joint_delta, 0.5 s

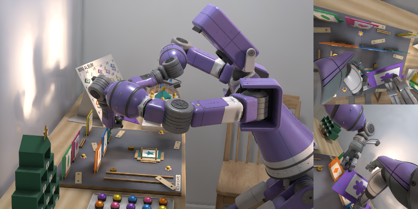R joints 142 25 -96 119 44 -70 70, 540 57 226, 46 0 -89, 75 53 39, 96, tips 15 -12 123, 23 106 124, 6 106 125, -10 40 66. L joints 119 36 -73 63 116 -100 74, 551 117 179, -61 -72 -33, -38 -10 92, 0, tips 17 -39 106, 19 -51 108, 7 -45 63, -10 -43 56. Torso joints 329. Base. Camera 365 1854 763, 4 -96 -28, -100 -5 6

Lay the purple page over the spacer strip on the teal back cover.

R451464470475434489556500t500500500i499500500m499500500r500500500 L501501500501500500500500t503482489i503516488m500500500r500500500 B500500500
